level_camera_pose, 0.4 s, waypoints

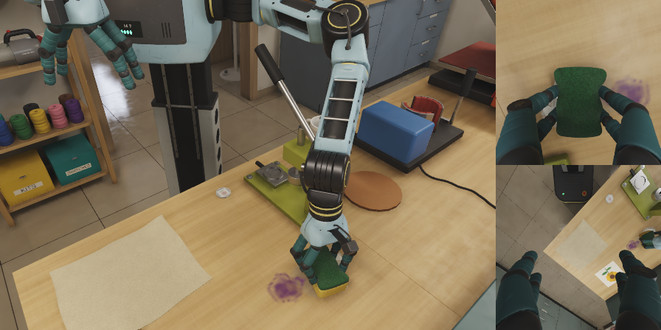R -248 233 535, 0 100 0, 99 0 -13, 112, tips 19 -66 131, 19 66 131, -19 66 131, -19 -66 131. L 146 599 434, 6 98 -17, -93 0 -35, 47, tips 19 32 132, 19 -31 132, -19 -31 131, -19 33 131. Camera 620, 0 62 79, 100 1 0
R438558384500600500599500487112t500500500i500500500m500500500r500500500 L537650358506598483407500465047t500500500i500500500m500500500r500500500

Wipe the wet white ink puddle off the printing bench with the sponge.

L540651360506598484407500464033t500497500i500505499m500504499r500494500
